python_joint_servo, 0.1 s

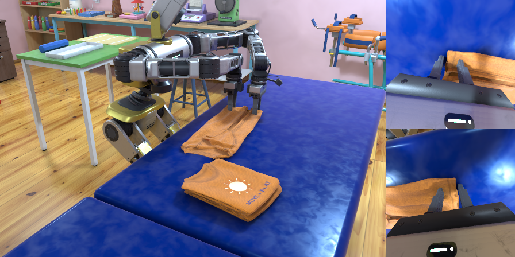R joints 91 -24 -98 76 -86 87 -87, 288 179 16, 1 -10 -99, -12 99 -10, 35. L joints 94 53 -102 114 90 -77 -113, 400 195 14, 1 -7 -100, 12 -99 8, 33. Torso joints 230. Base. Camera 924 -1173 615, -48 77 -43, 85 52 -1
right.servo_j([1.592, -0.413, -1.718, 1.332, -1.510, 1.525, -1.521])
right.gripper.move(0.035)
left.servo_j([1.636, 0.931, -1.786, 1.995, 1.568, -1.336, -1.964])
left.gripper.move(0.033)
torso.move(0.230)
base.move(0.000, 0.000, 0.000)

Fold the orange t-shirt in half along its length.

right.servo_j([1.589, -0.414, -1.725, 1.325, -1.502, 1.539, -1.527])
left.servo_j([1.626, 0.926, -1.785, 1.986, 1.576, -1.326, -1.970])
